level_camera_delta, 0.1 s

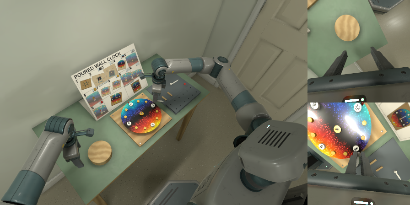R 81 896 670, 0 100 0, 10 0 100, 13. L -260 825 289, 0 100 0, 36 0 -93, 80. Base. Camera 980, 7 81 58, 100 -8 0

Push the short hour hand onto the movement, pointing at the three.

R467493467500454501487 L500500500500500500500 B500500500
